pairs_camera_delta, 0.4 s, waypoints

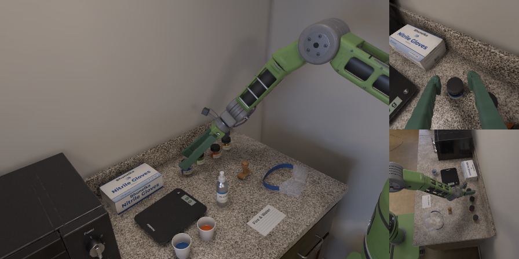R -37 124 1205, -64 63 44, 9 -50 86, 70. Camera 783, -5 -86 -50

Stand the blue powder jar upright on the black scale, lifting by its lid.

position x=-4 y=+4 z=+2 rotation rx=+0.3 ry=+0.2 rz=+0.3 grip=-40
